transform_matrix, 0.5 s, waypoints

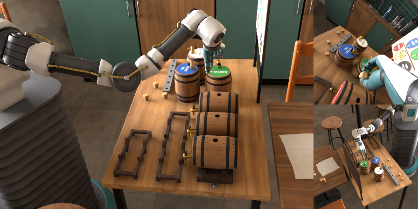R 548 -536 226, -3 2 -100, 89 46 -2, 17, tips 16 31 124, 24 64 125, 6 62 125, -10 43 56, -22 41 51. Base. Camera -405 -1150 918, 58 55 -60, 63 -77 -10
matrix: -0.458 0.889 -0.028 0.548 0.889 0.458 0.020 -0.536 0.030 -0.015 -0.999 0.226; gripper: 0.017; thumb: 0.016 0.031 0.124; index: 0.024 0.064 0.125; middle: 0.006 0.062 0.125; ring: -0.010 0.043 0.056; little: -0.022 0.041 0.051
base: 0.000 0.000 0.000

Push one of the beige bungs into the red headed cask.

matrix: -0.348 0.937 -0.011 0.518 0.938 0.348 -0.002 -0.605 0.002 -0.011 -1.000 0.190; gripper: 0.002; thumb: 0.016 0.041 0.121; index: 0.023 0.060 0.124; middle: 0.006 0.056 0.123; little: -0.021 0.041 0.052
